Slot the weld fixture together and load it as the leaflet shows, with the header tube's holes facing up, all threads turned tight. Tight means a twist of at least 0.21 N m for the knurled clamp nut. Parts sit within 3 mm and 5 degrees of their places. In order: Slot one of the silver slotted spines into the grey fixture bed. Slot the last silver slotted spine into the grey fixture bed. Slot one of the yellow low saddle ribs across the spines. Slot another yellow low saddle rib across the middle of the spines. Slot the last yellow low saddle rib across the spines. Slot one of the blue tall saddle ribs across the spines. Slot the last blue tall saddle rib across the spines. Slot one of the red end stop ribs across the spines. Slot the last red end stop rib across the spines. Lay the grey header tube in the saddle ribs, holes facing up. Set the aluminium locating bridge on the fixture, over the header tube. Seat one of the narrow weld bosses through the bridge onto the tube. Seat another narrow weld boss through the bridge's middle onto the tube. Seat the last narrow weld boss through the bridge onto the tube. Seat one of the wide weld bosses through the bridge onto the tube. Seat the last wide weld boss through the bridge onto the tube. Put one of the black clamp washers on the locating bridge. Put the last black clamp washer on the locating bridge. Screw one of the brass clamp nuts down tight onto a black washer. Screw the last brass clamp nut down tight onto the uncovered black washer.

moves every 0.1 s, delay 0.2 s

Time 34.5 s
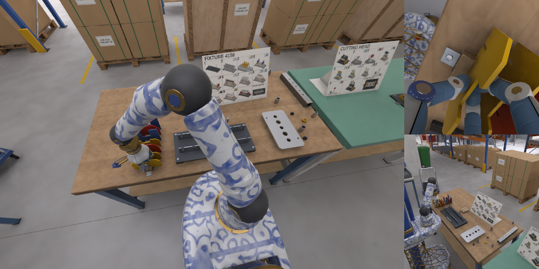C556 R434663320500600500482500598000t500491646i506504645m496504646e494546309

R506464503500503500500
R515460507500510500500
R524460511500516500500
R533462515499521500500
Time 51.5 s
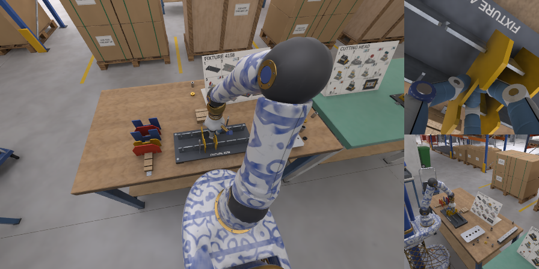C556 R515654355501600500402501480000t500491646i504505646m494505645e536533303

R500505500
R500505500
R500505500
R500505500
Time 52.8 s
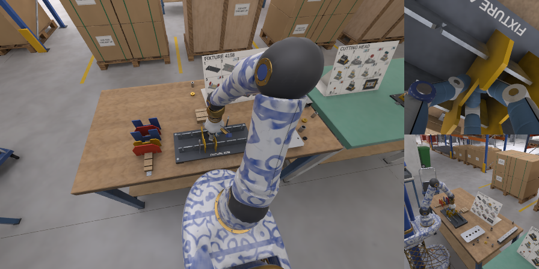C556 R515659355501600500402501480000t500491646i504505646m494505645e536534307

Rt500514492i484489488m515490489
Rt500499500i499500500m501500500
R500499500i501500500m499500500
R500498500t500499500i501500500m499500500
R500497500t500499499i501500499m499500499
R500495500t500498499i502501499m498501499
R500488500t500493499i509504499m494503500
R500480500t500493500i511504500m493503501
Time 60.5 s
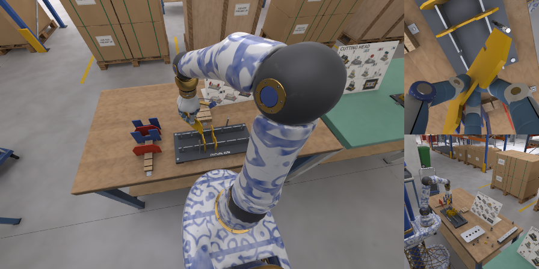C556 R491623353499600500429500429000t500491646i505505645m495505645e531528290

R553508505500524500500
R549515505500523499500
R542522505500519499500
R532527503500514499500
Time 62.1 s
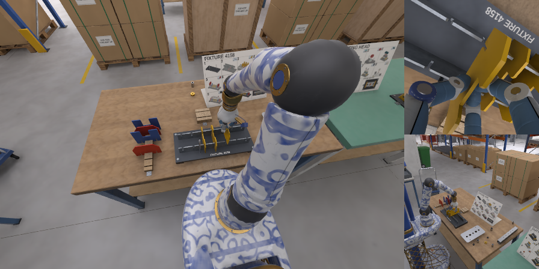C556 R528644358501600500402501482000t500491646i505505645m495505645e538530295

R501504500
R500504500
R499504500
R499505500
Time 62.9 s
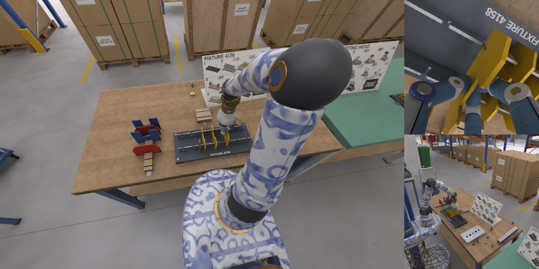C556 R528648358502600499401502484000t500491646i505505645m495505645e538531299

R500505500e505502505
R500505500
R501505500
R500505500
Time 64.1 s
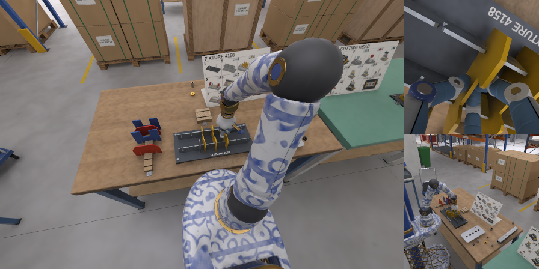C556 R528656358502600499401502484000t500491646i505505645m495505645e541534305

R500505500
R500505500
R500504500
hold
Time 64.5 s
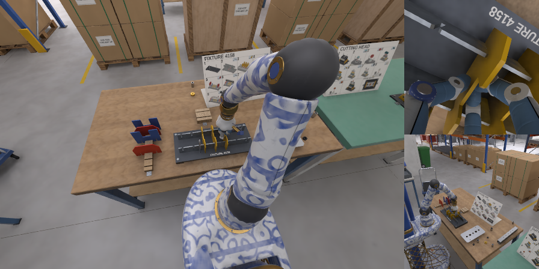C556 R528659358502600499401502484000t500491646i505505645m495505645e541535307

R500499500
hold
hold
hold
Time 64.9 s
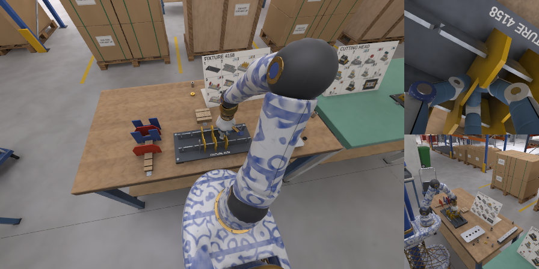C556 R528659358502600499401502484000t500491646i506505645m496505645e541535307

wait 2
Rt500525483i472483475m527482474
Rt500513493i485491490m515490490
Rt500499500i499500500m501500500
R500499500i501500500m499500500
R500498500t500499499i501501499m499501499
R500497500t500499499i501501499m499501499
R500495500t500498499i502501499m498501499
R500487500t500493500i507503500m492503500
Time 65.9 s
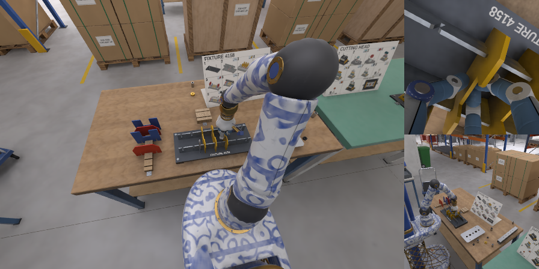C556 R528659358502600499401502484005t500488647i508506646m493506646e541535307

R500479500i507503501
R500471500i506502501m493502501
R497466500500499500500t500499500
R488467502500495500500
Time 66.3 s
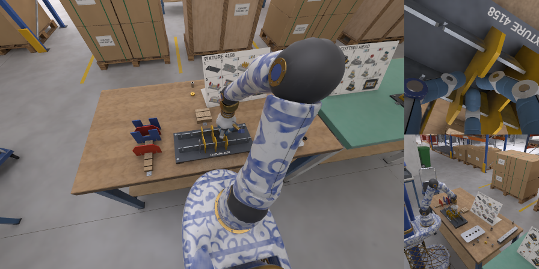C556 R528653358502600499401502484016t500482646i513509646m488509646e540533303

R477471504499490500500
R464477507499484501500
R453482508499479501500
R447488509500476500500
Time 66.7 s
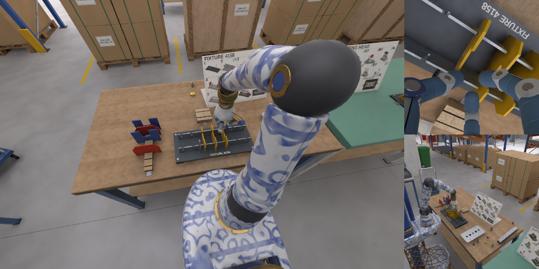C556 R523640359502600500403502477021t500481646i516509646m484509646e537530295

R445492510500476501500
R444494510500475501500
R443496509500475501500
R443498509500475501500
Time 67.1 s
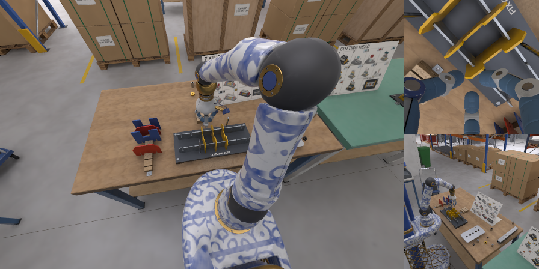C556 R502634362502600500415502447021t500481646i516509646m484509646e534531300

R444499510500476501500
R444500510500475501500
R443501509500475501500
R443502509500475501500
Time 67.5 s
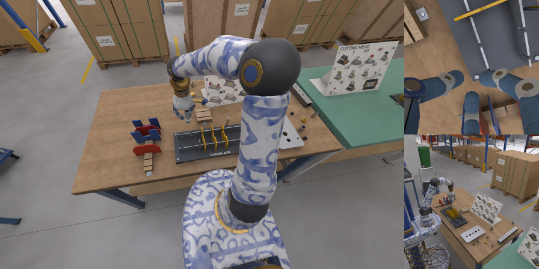C556 R479633366502600500440501420021t500481646i516509646m484509646e528537312

R443503510500475501500
R444504510501476502500
R444505509501476502500
R446507509501476501500
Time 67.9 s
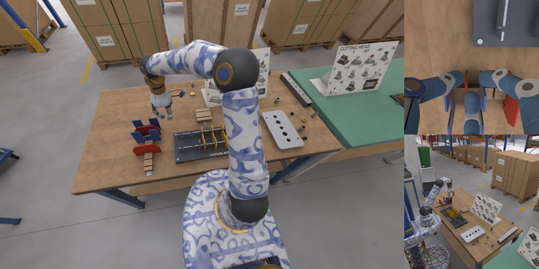C556 R455633369502600499472500404021t500481646i516509646m484509646e517547325

R450510509501478501500
R460512507501482501500
R471514505501487501500
R484516503501493501500
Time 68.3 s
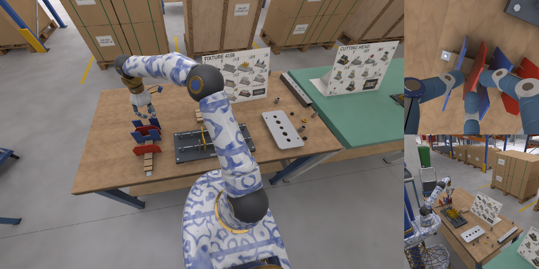C556 R432636373501600499506499400021t500481646i516509646m484509646e501562332

R494517502
R500510501
hold
hold
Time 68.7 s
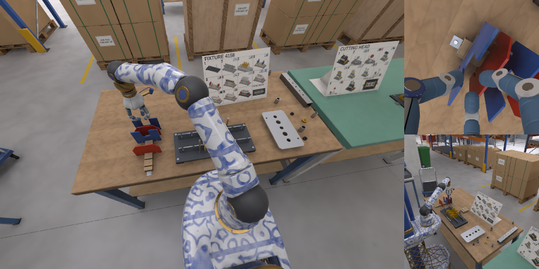C556 R424643374500600500518500402021t500481646i516509646m484509646e494570334

R500500500
R500501500
R500507500
R500515500
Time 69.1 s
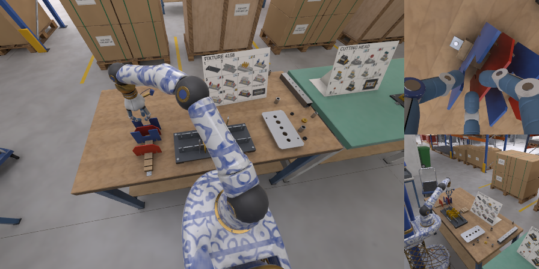C556 R424644374500600500518500402021t500481646i516509646m484509646e494570334

R500523500
R500529500
R500530500
R500529500
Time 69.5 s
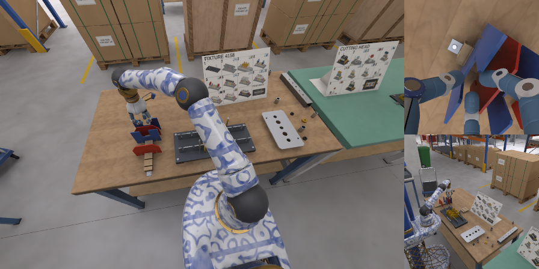C556 R424651374500600500518500402021t500481646i516509646m484509646e494572335

R501523499500499500500
R501516499
R500508500
hold
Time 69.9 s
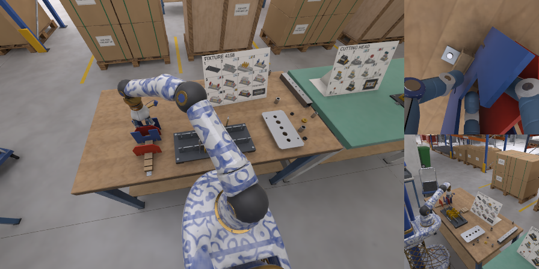C556 R424662374500600500519500402021t500481646i516509646m484509646e493576337

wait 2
Rt500504500i497498500m504498500
hold
Rt500504500i496498500m504497500
Rt500504500i496498500m504497500
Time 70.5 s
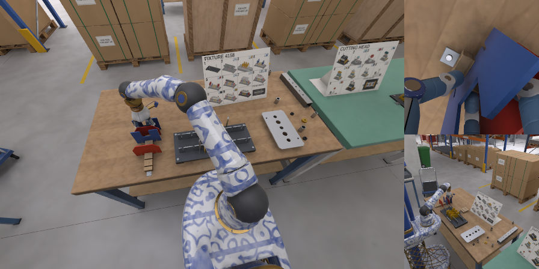C556 R424664374500600500519500402020t500482646i515509646m485509646e493577337

Rt500504500i496498500m504497500
Rt500504500i496498500m504498500
Rt500499500i496497500m502499500
Rt500499500i496497500m499500500
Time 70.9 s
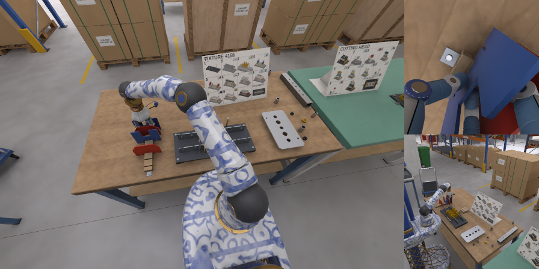C556 R424663374500600500519500402009t500487647i511507646m490506647e493577337

Ri495497500m499500500
Rt500502499i499499499m502499499
Rt500512494i487492490m515491491
Rt500521488i477486480m526485481
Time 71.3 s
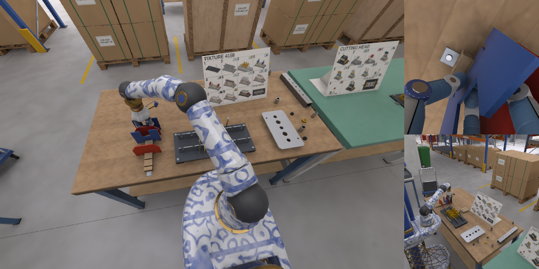C556 R424663374500600500519500402006t500486647i507505647m490506647e493577337

Rt500526483i471482472m531482472
Rm529483473
R500494500
R500486500
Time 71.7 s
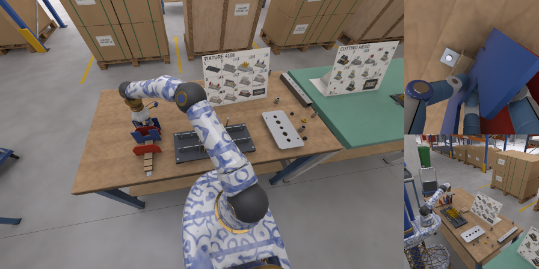C556 R424664374500600500519500402000t500489646i505503645m494503645e493577337

R500474500
R501463500
R504457499500502500500
R508456497500506500500
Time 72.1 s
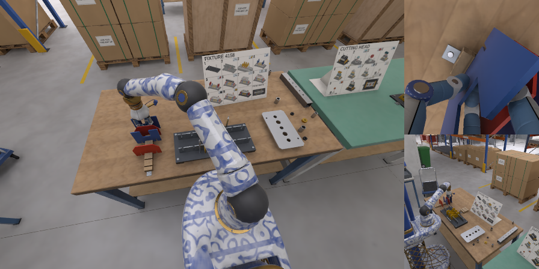C556 R424659374500600500519500402000t500490645i505503645m495503645e493575336

R514459494500511500500
R522464491500516500500e523472492
R529471489500520500500e528470490
R534479488499524500500e529468486
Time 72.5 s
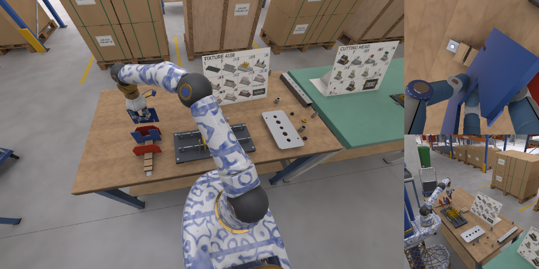C556 R427641373500600500510500401000t500490645i505503645m495503645e497566333

R536486486499526500500
R537490486499526499500
R537494486499526499500
R536497486499526500500
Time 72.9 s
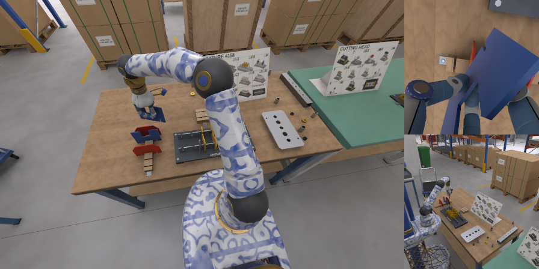C556 R440633368499600500478500402000t500490645i505503645m495503645e509552327

R536499486499526500500
R537500486499526499500
R537501486500526499500
R536502485500525499500
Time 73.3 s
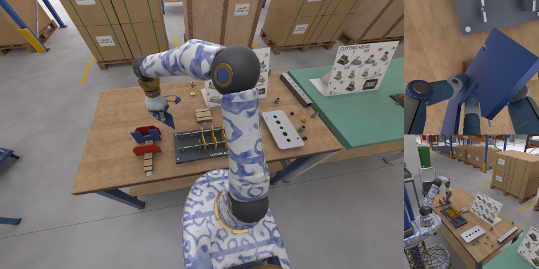C556 R455631362499600500444500417000t500490645i505503645m495503645e519542318

R536503485499525500500
R536504486499526500500
R535506487499525499500
R533507487499523499500
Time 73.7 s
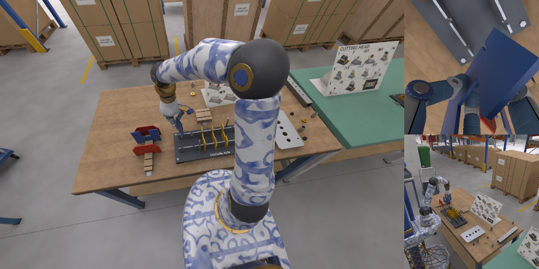C556 R470633356499600500418500443000t500490645i505503645m495503645e525535307

R528510489500519499500
R521513492500515500500
R513515495499510500500
R506516498
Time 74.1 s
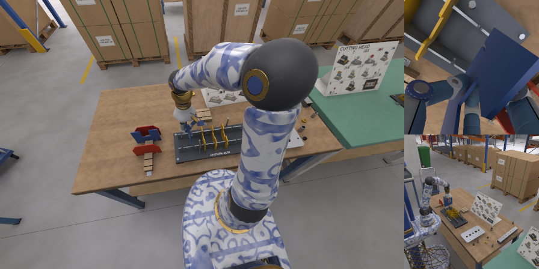C556 R484637351499600500404499473000t500490645i505503645m495503645e528531298

R502512499500501499500
R500506499
hold
hold
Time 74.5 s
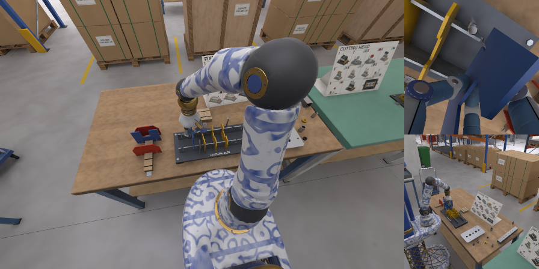C556 R487643350499600500402499482000t500490645i505503645m495503645e528532300

hold
R500499501
R500502501
R500504501499499499500
R500504500
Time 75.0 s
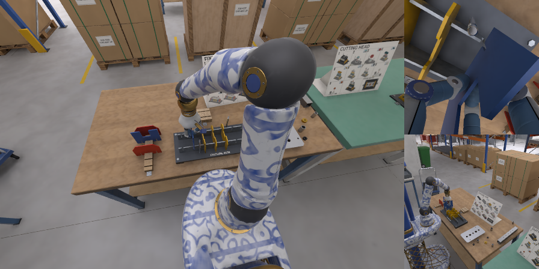C556 R487644350500600500402500482000t500490645i505503645m495503645e528532300

R500504500
R500504500
R500504500
R500504500
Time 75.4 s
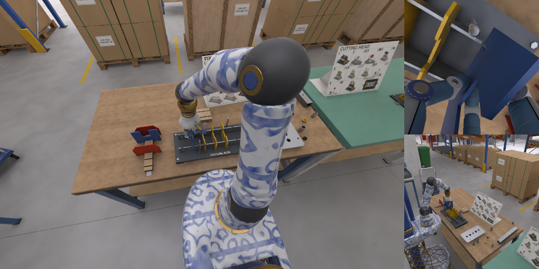C556 R487646350501600499402501481000t500490645i505503645m495503645e528533302

R500505499
R500505499
R500505500
R500504500
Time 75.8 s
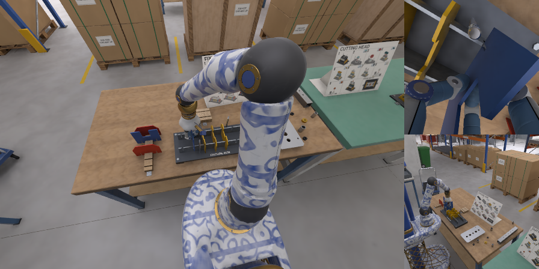C556 R487649350501600499402500481000t500490645i505503645m495503645e527533304

R500504500
R501505500
R501505500
R500505500
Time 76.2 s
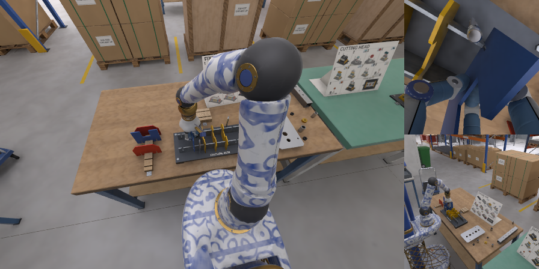C556 R487651350501600499402500481000t500490645i505503645m495503645e527534306

R500504500
R500504500
R500504500
R500505500
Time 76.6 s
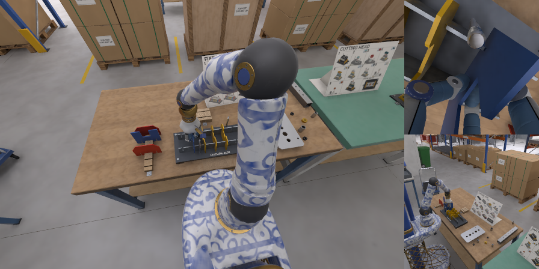C556 R487654350501600499402500481000t500490645i505503645m495503645e527535307

R500505500
R500505500
R500504500
R500504500
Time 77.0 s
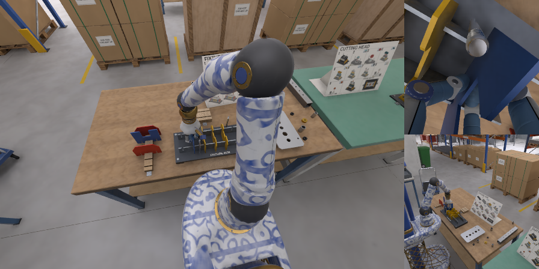C556 R487656350501600499402500481000t500490645i505503645m495503645e526536309

R500505500
R500505500
R500504500
R500502500m528483474
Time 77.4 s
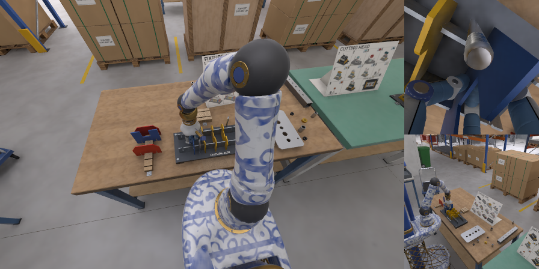C556 R487659350501600499402500481000t500490645i505503645m495503645e526537311

hold
R500499500i472483474
hold
hold
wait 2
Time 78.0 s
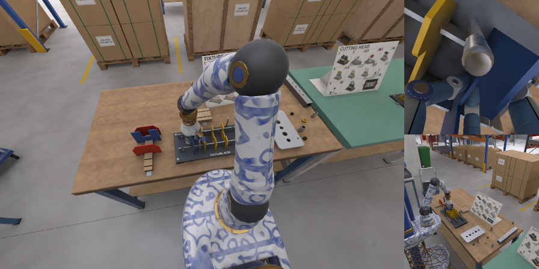C556 R487659350501600499402500481000t500489645i505504645m494504645e525537311

hold
Rt500514492i483490487m517490487
Rt500501499i498499499m502499499
R500499500t500499500i501500500m499500500
R500498500t500499500i501500500m499500500
R501497500t500499499i501501499m499500499
R501495500t500498499i502501499m499501499
R500488500t500494500i508504500m493504500
R500480500i510504501m491504501
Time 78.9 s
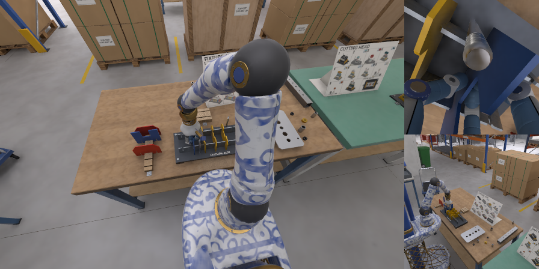C556 R487658350501600499402500481005t500486646i507505645m492505645e526537311

R500470500t500497501i508503501
R500464500i503501501m497501501
R499461500500501500500
R497462500500502500500
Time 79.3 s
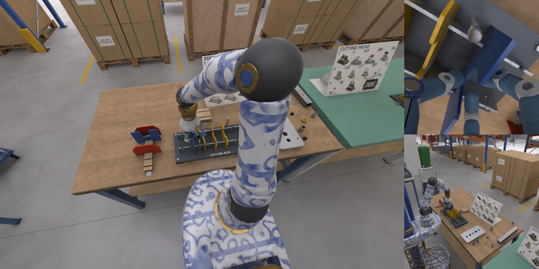C556 R487648350501600499402500481021t500481646i516509646m484509646e527534305

R491468501500507500500
R483474503499513500500
R473481504499521500500
R465487505500527500500
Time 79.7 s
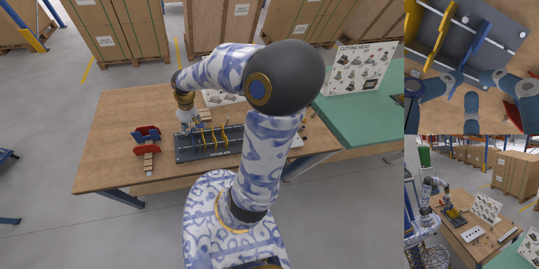C556 R485634351500600500401500488021t500481646i516509646m484509646e528530296

R460493505500530500500
R458498505500531500500
R457501505501532500500
R458503505501532501500
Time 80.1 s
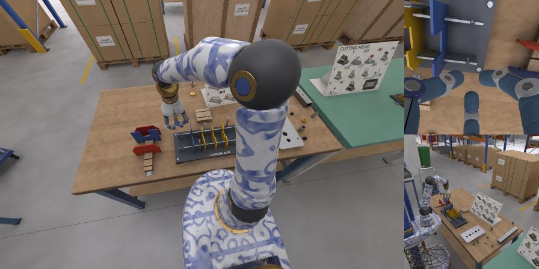C556 R470629352501600499404501527021t500481646i516509646m484509646e524532300

R458505505501532501500
R458506505501532501500
R458507505501532501500
R458509505501532501500
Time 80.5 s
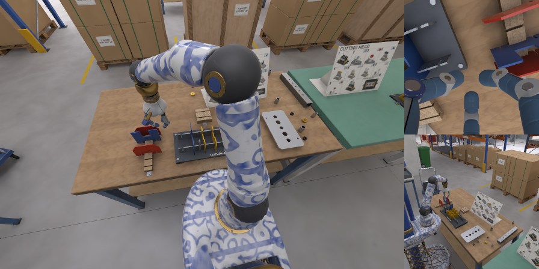C556 R452630354501600500426501567021t500481646i516509646m484509646e514537308

R460511505501531501500
R463514504501528501500
R471516503501522501500
R480518503501516501500
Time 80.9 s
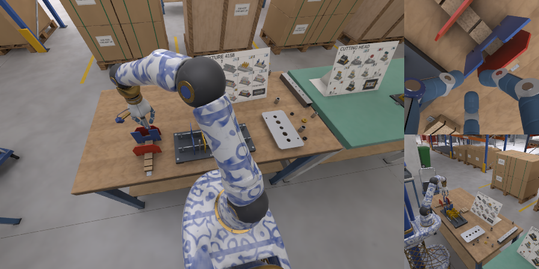C556 R435634356500600500463500593021t500481646i516509646m484509646e501545313

R489518502500509501500
R496517501
R500511500
hold
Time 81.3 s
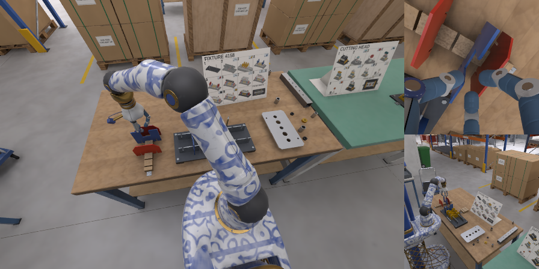C556 R427642357500600500482500598021t500481646i516509646m484509646e493552316

R500500500501500500500
hold
hold
R501507500
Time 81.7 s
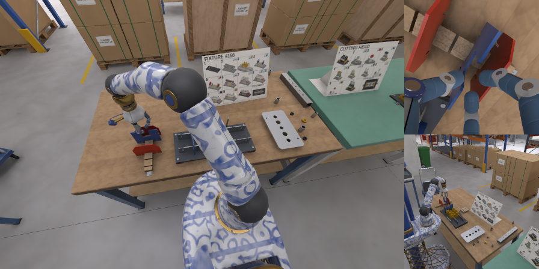C556 R427644357500600500482500598021t500481646i516509646m484509646e492552316

R501515501
R500524501
R500528500
R500530500
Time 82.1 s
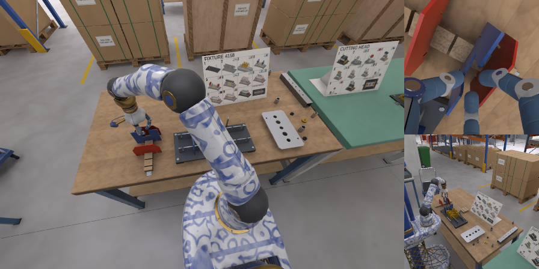C556 R427648357500600500482500598021t500481646i516509646m484509646e491553317

R500529500
R500524500
R500516500
R500508500
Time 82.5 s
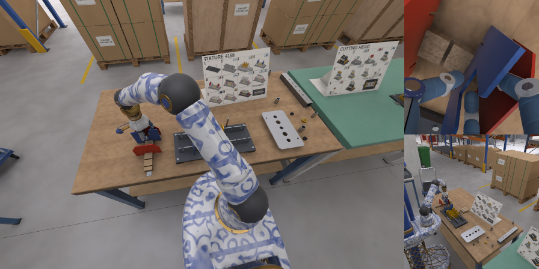C556 R427660357500600500482500598021t500481646i516509646m484509646e488558319

hold
hold
hold
R500500500499500500500
Rt500502500i498499500m502499500
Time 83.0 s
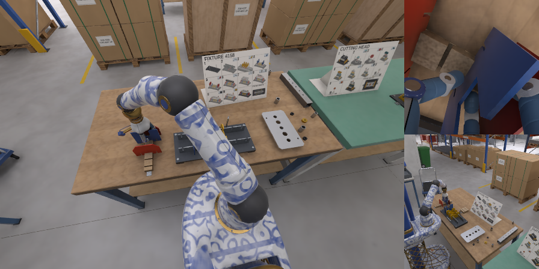C556 R427664357500600500482500598021t500481646i516509646m484509646e487560320

Rt500504500i496498500m504498500
Rt500504500i496498500
Rt500504500i496498500m504498500
Rt500504500i496498500m504498500
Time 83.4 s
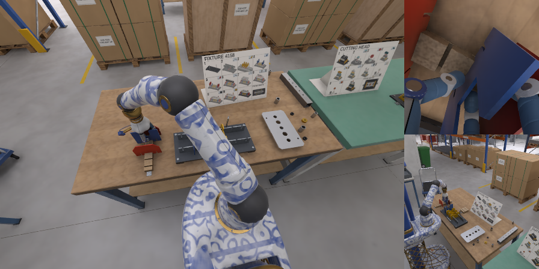C556 R427664357500600500482500598017t500483646i515508647m486508646e487560320

Rt500504500i496498500m504498500
Rt500505500i496498500m504497500
Rt500499500m504497500
Ri500500499m505497500
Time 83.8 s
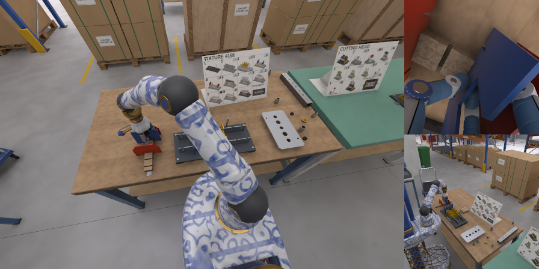C556 R427664357500600499482500598008t500488647i510506647m490506647e487560320

Rt500506497i494496496m506496496
Rt500518491i482489487m518489486
Rt500526485i472483477m527484475
R500497500t500527482i470482473m529482472
